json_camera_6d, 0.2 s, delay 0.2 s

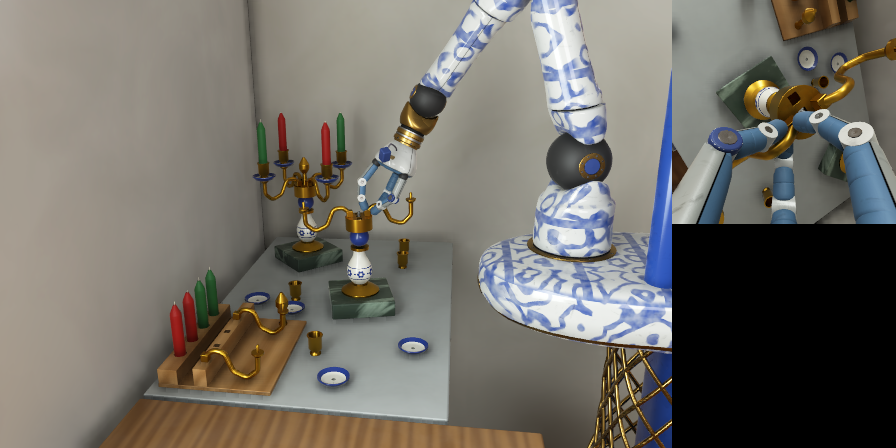R 80 -34 1312, -43 88 18, -51 -40 76, 5, tips 0 -5 145, 16 9 146, -7 4 147. Base. Camera 1395, -3 -95 -30
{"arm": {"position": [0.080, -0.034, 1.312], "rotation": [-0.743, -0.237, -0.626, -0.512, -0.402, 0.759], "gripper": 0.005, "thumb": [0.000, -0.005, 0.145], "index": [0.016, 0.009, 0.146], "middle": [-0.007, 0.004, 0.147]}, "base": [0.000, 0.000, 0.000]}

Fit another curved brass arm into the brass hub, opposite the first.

{"arm": {"position": [0.080, -0.034, 1.312], "rotation": [-0.744, -0.233, -0.626, -0.513, -0.402, 0.759], "gripper": 0.007, "thumb": [0.000, -0.007, 0.145], "index": [0.017, 0.009, 0.146], "middle": [-0.008, 0.004, 0.147]}, "base": [0.000, 0.000, 0.000]}
